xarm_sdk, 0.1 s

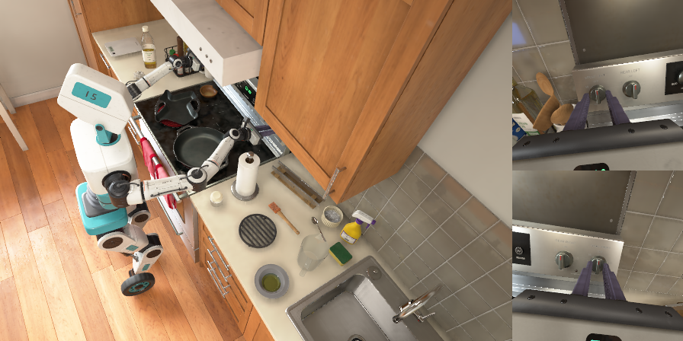R 851 -85 183, 96 10 -25, 10 -100 0, 25. L 787 555 183, 96 10 -25, 10 -99 0, 40. Base. Camera 56 -1146 1473, 36 51 -78, 89 -45 11
right.set_servo_cartesian([851.2, -85.2, 182.6, -179.6, -75.5, 5.3])
right.set_gripper_position(168)
left.set_servo_cartesian([787.3, 554.7, 183.0, -179.8, -75.2, 5.6])
left.set_gripper_position(265)
base.move(0.0, 0.0, 0.0)

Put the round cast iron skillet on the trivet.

right.set_servo_cartesian([816.8, -85.4, 185.6, -179.7, -74.0, 5.2])
right.set_gripper_position(241)
left.set_servo_cartesian([757.7, 538.8, 186.8, -179.9, -73.8, 5.0])
left.set_gripper_position(238)
